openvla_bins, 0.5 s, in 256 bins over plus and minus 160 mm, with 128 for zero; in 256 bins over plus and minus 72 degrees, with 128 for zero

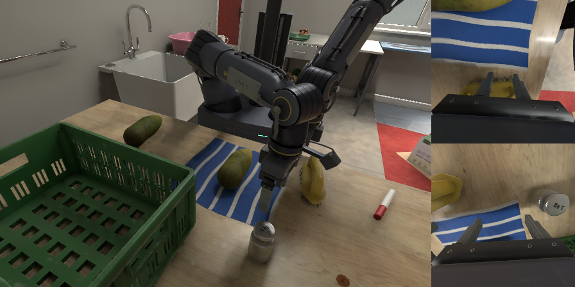R 133 115 551, -5 82 56, -58 44 -69, 89. L 235 41 695, -5 82 56, 48 -48 74, 40. Base. Camera 480, 4 -83 -56

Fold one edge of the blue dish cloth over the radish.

136 138 130 128 120 122 207 128 128 128 128 128 128 92 128 128 128
